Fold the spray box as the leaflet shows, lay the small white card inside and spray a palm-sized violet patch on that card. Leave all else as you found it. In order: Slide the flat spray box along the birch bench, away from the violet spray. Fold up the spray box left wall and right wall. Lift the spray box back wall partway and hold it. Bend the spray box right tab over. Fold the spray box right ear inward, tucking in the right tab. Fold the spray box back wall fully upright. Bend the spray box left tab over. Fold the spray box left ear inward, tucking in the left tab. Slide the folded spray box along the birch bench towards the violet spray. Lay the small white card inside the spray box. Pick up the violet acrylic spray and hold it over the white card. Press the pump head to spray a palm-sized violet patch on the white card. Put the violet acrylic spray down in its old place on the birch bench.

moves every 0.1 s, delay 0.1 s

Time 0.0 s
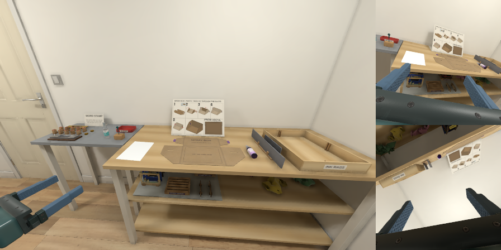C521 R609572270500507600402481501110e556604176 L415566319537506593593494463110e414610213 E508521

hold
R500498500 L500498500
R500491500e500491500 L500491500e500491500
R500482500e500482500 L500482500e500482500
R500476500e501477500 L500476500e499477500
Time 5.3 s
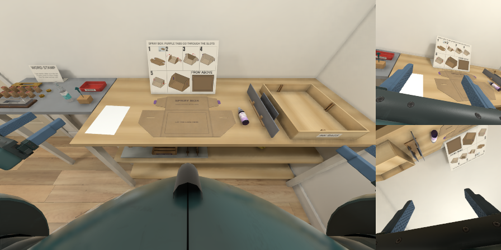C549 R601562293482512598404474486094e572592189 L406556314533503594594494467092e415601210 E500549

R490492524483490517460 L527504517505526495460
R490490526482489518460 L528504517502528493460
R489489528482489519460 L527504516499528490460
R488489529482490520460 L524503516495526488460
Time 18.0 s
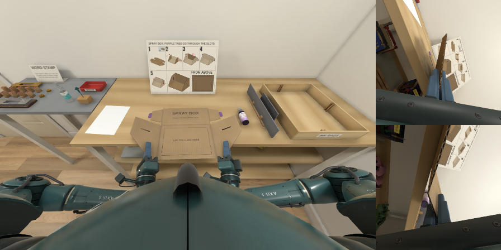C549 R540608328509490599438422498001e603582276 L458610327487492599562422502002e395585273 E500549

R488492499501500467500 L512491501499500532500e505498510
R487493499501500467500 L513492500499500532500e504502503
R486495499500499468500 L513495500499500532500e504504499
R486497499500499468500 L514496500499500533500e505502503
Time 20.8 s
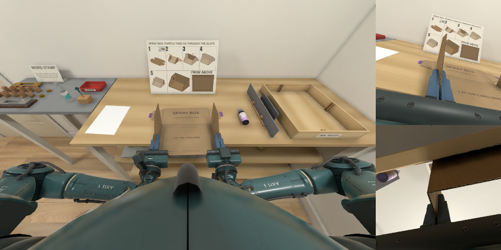C549 R530596333498508600400500498001e605575282 L467598332497511599600500503002e394578280 E500549

R500479522472499499500 L499479522474499500500e497474521
R499481523472499499500 L498481523474499500500e500473522
R499483525472499499500 L498484525474499499500
R499485527472499499500 L498487527473499499500
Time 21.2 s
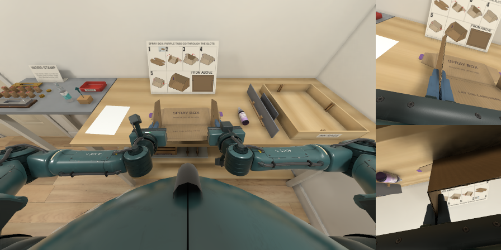C549 R530587342498544590400501498001e606563290 L467590341498548588600500503002e394567288 E500549

R499488529472500499500 L498490529474500500500
R499491530472500499500 L498492529474500500500
R499494531472500500500 L498496530474499500500
R500497532472500500500 L498499530474499500500
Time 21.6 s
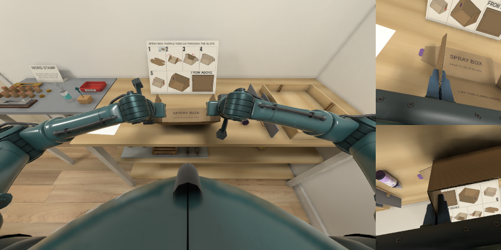C549 R529582355499575566400501497001e600553299 L467585352499577564600500503002e398558297 E500549

R499500532473500499500 L498502530474500500500
R499502531474500499500 L498505529475500500500
R499503525479500500500 L499506523479500500500
R500503518485500500500 L499506516485500500500
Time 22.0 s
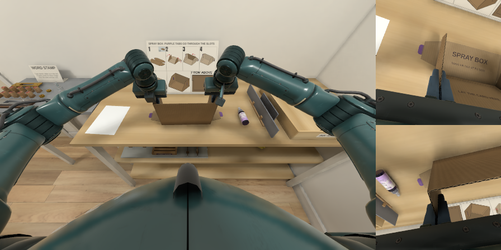C549 R529582368499594533400500497001e587547307 L467585364499595531600500503002e409553306 E500549

R500501510493500500500 L499505508493500500500
hold
hold
R500500500500500501500
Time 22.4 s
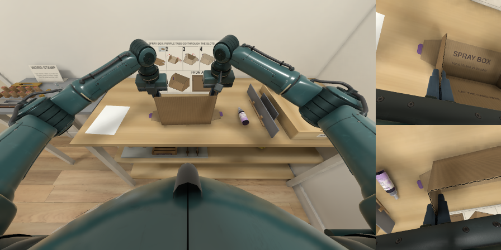C549 R529583371500597524400501497001e584546309 L467585367500598521600500502002e412552307 E500549

L499503501
R500500499 L499503500
R501498495504500501500 L499502495505500500500
R501498488510500501500 L500501489510500501500
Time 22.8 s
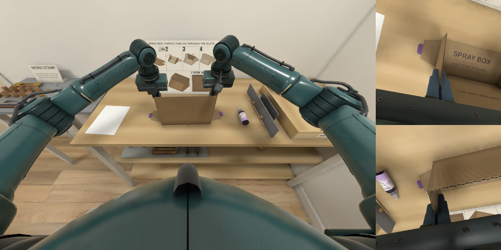C549 R529582370500597526400500497001e585546308 L467585366500597523600500502002e411552307 E500549

R501497480516500501500 L500500482517499501500
R501498474521499501500 L500501476521500501500
R501500470523499501500 L500502472524500501500
R502502469524500501500 L500504471524500502500
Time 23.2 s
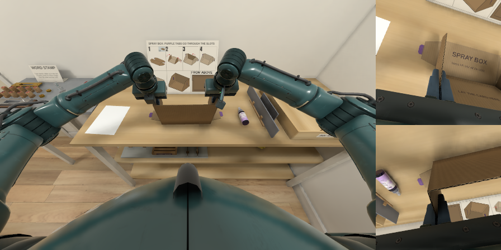C549 R529581360499585553400501497001e597550302 L467584358499586551600500503002e401556300 E500549

R502505470524500501500 L500506472524500502500
R501507471524499501500 L500509472524500502500
R501510471524499501500 L500511472524500502500
R501512472524499501500 L500513473524500502500
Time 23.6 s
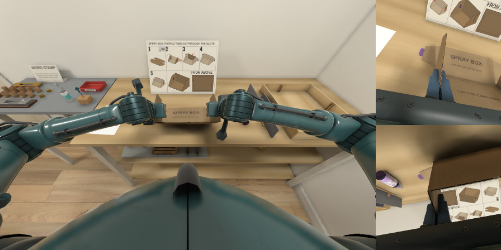C549 R530584348499561579400501498001e604558294 L467587346498563578600500502002e394563292 E500549

R501515473524499502500 L500515475525499502500
R501517475524499502500 L500516476525499501500
R501519477524499501500 L500518478525499501500
R501520478524499501500 L500520479525499502500
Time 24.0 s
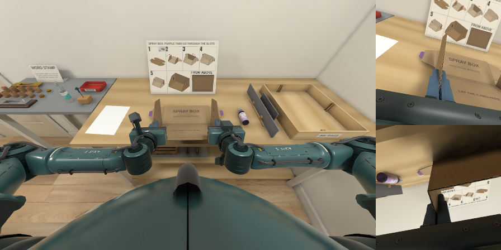C549 R530591338498529596400500498001e606569285 L467593336498532595600499503002e393573284 E500549

R500521481523499500500e496523486 L500520481524500502500
R500521483522499500500e493521489 L500520483523500501500
R500519487519499500500e492518491 L500517487520499501500
R500517490516499500500e492515493 L500515489517499501500
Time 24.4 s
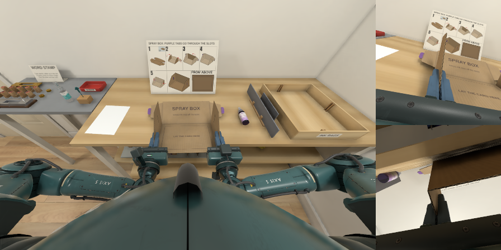C549 R530599330498498600400499498001e603579280 L467601330497501600600500503002e396581279 E500549

R500513493512499499500 L500511492513500501500
R500509495508499499500 L500507495509500500500
R501505498 L501503498
L500501499
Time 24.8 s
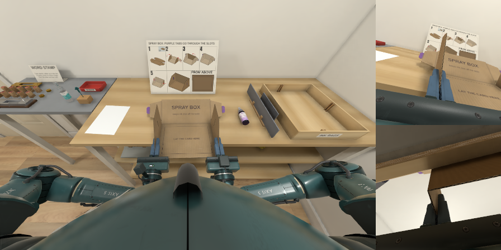C549 R530603328498485599400500498001e601582279 L468604328497488599600500503002e399584277 E500549

hold
hold
R500500500 L500494504495500500540
L499486508489500500540
L498477513480499500540
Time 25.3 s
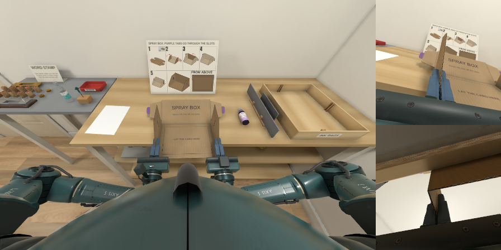C549 R530603328497486599400500497001e601582279 L467603329497492600600500503007e397582278 E500549

L499471516474499499540
L500467516472500499540e492472519
L500467515471501498540
R500501500 L501470515471500498532
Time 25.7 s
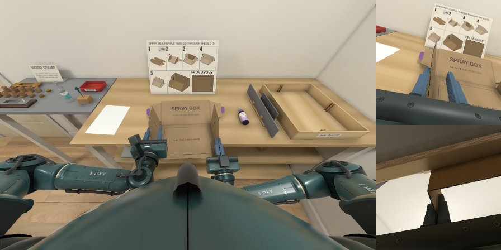C549 R530603328497485599400500497001e601582279 L467590335497528596600500503043e393572285 E500549

L502473515472498496500
R500501500 L507481518475494491500
R500501500 L511489522478490485500
L514496525480486482500
